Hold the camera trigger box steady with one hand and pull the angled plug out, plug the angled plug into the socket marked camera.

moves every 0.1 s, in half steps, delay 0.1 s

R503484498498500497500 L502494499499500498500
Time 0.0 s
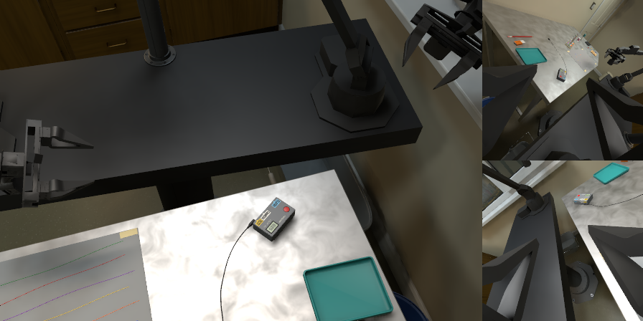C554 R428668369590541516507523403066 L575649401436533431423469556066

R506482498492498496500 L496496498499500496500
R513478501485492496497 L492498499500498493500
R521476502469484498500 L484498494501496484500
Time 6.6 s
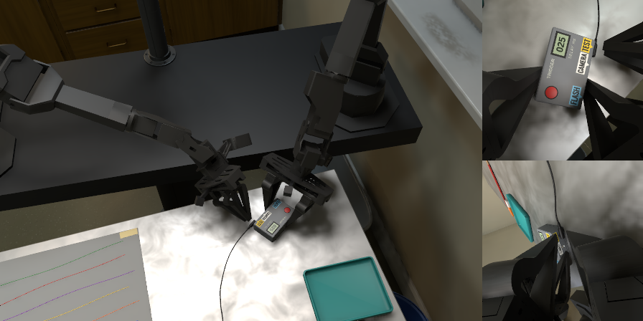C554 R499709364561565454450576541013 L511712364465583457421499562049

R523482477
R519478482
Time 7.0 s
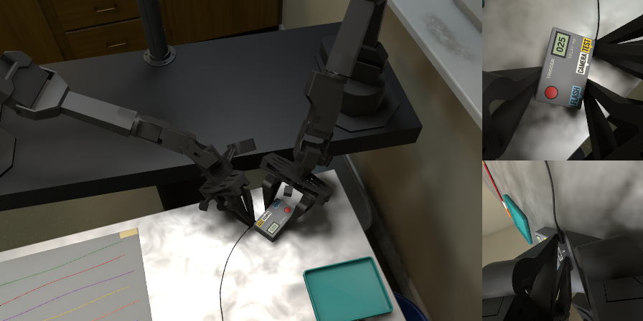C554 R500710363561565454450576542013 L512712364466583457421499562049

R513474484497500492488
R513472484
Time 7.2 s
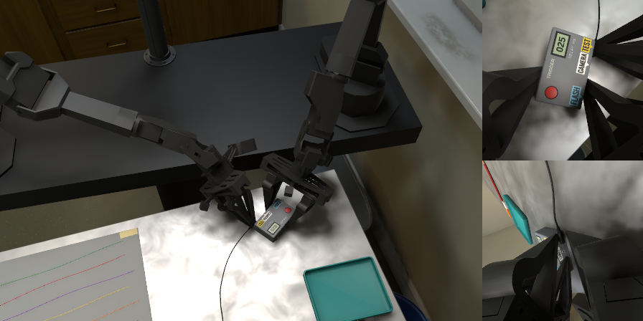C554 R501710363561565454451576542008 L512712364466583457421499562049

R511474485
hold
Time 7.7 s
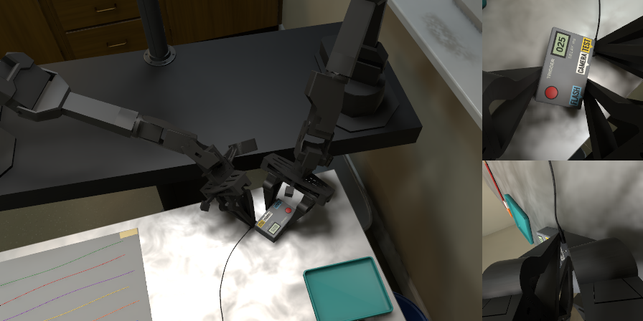C554 R501710362561565454451576542006 L512712364466583457421499561049

hold
R509456499499498491500 L517554534519502492500
R508440511499498488500 L527554528519498492500
R506436518 L535552522517494490500
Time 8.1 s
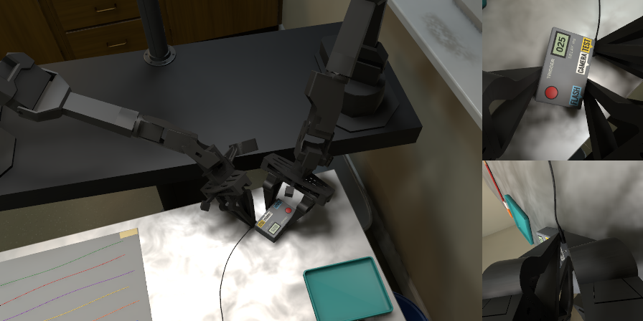C554 R501710362560565453451576542006 L512712364466583457421499561049

R502436523 L539550517516492491500
R497438524499498491500 L540550516
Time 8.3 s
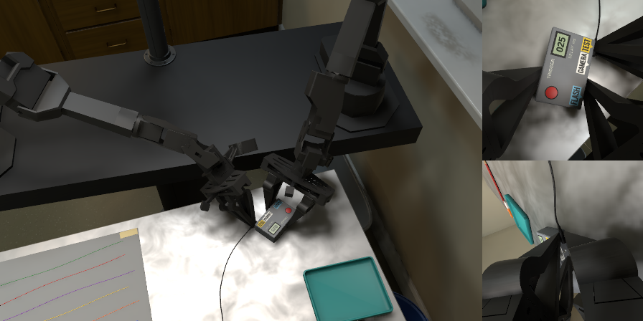C554 R501710363561564454451577542006 L512712364466584457421499561049

R494440526 L539550517
R494440526 L533554523517496493500
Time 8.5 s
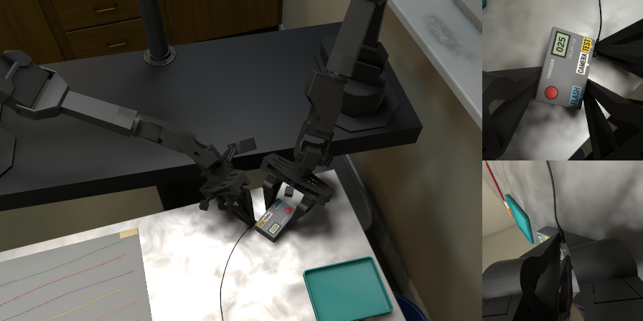C554 R500710364561564454451576542006 L512712364466584457421500561049

R498444526499500491500 L528556529519498492500
R506456523500500493500 L523558535520502491500
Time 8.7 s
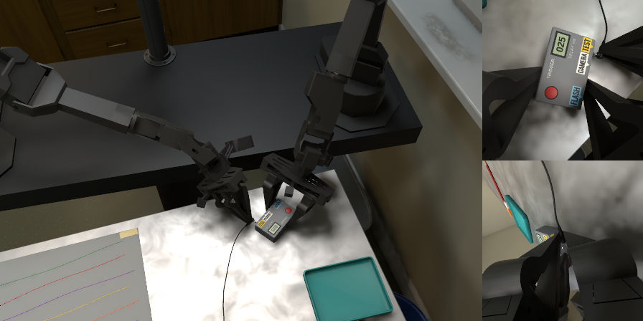C554 R499710365561565454451576542006 L512712364466584457421499561049

R510468517 L519558541520504491500
R514470512498498494500 L516558543
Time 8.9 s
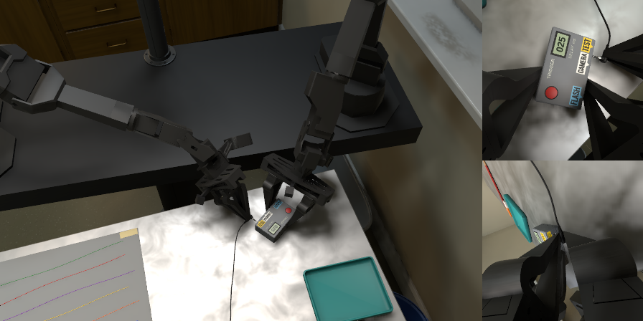C554 R498710367560565454450576542006 L512712364466584457421499561049

L515558546522504489500
hold
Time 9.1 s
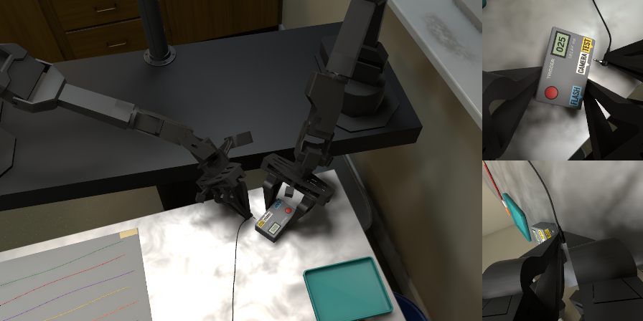C554 R499710367560565454451576542006 L512712364466584457421499561049

hold
hold
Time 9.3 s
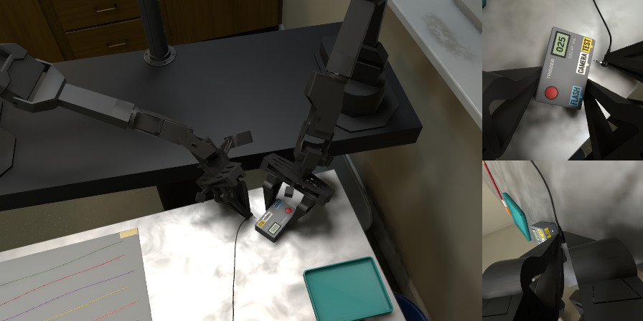C554 R499710367560565454451576542006 L512712364466584457421499561049

hold
hold
R513456508499498491500 L515560546
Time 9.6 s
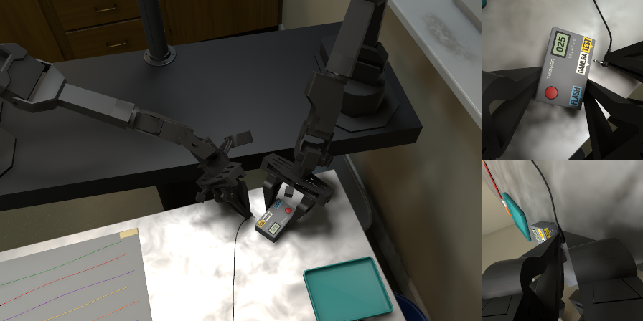C554 R499710368560565454450576542006 L512712364466584457421500561049

R516446513499498488500
R522454517500498486500 L515560546522506489500
R525464519
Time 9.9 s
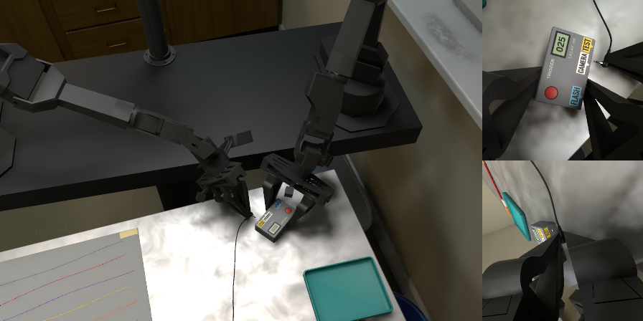C554 R499710368561565454451576543006 L512712364466584457421500561049

R526468509
R524472495499500491500
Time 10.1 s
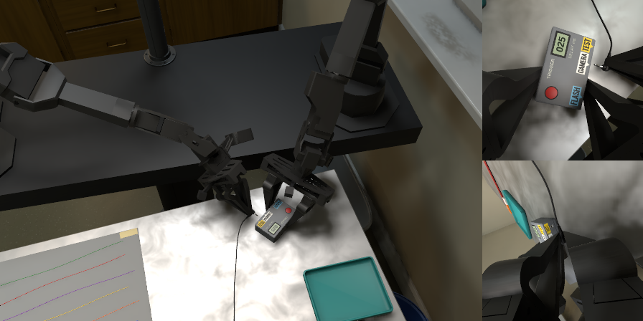C554 R500709369562563454453577542006 L512712364466584457421499561049

R519474489
R515470487
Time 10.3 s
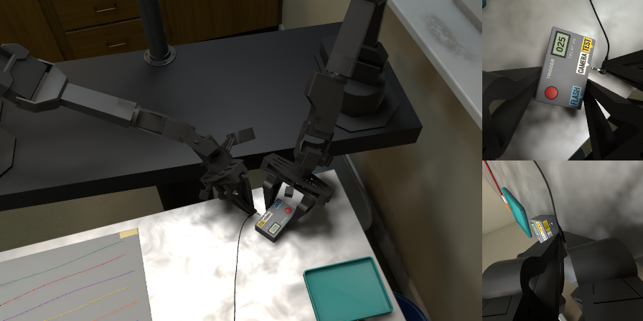C554 R501710369563563455453577542006 L512712364466584457421499561049

hold
hold
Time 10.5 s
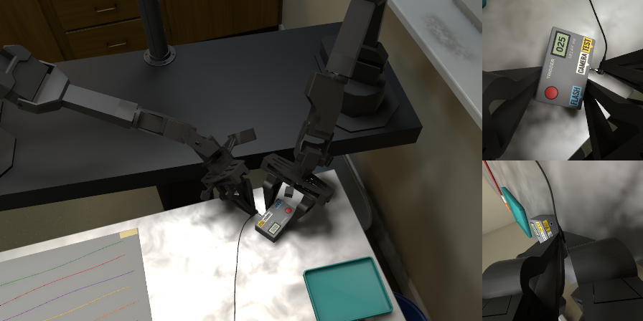C554 R501710369563563454453577543006 L512712364466584457421499562049

R510470490
hold
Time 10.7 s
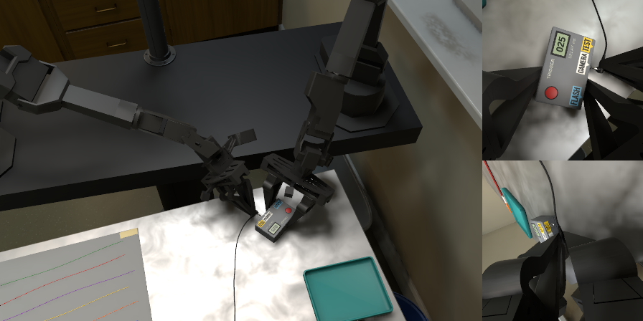C554 R501710369563563454453577543006 L512712364466584457421499562049

hold
R511470492500502493500
R514472492
R513472491
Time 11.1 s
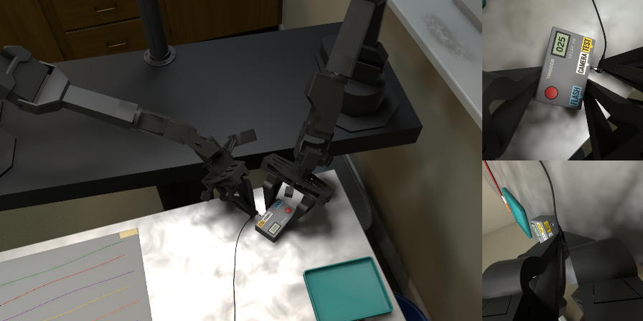C554 R501710369563563454453577543006 L512712364466584457421499562049

R513472491
R513470491498502494500
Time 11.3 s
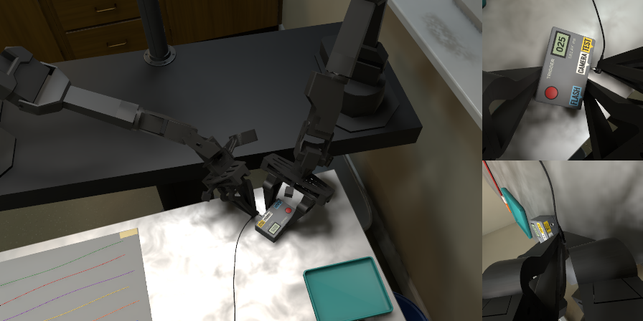C554 R502710368563563454453577543006 L512712364466584457421499562049

hold
R515468490
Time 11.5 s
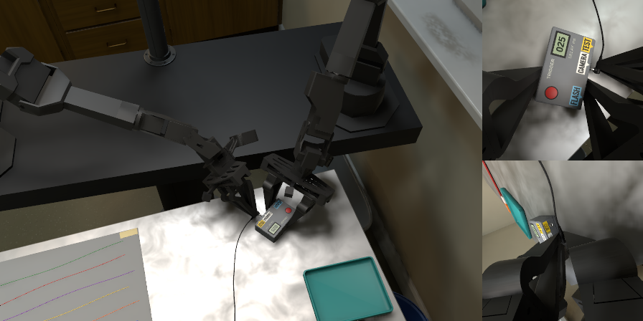C554 R502710368562563454453577543006 L512712364466584457421499562049

R515468487
R515464480497502492500
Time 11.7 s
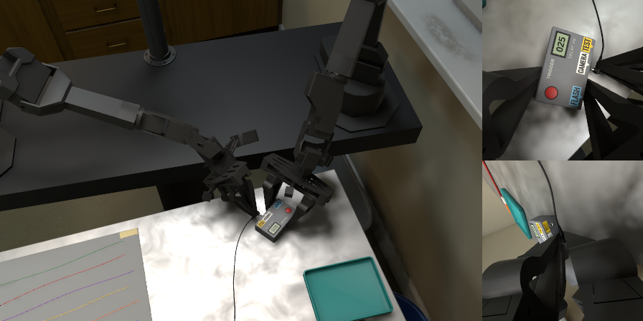C554 R502710369562564454453577544006 L512712364466584457421499562049

R514460471496502491500
R511458467
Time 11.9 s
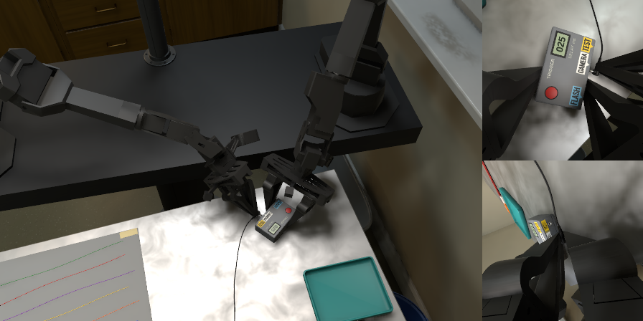C554 R502710369562564454453577544006 L512712364466584457421499562049

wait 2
R506448481497502490500
R501440492499500488500
R496436498500498486500
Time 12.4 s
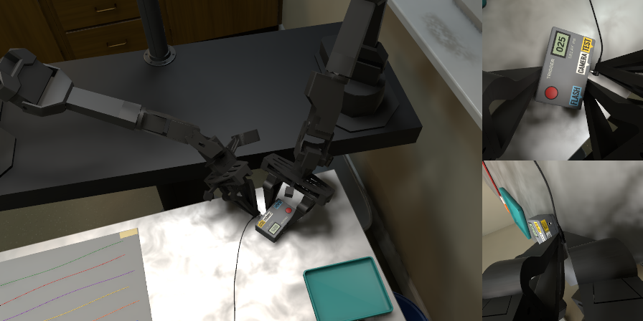C554 R502710369562564454453577544006 L512712364466584457421499562049

R491434501500494486500 L515560546
R501444502501494487500
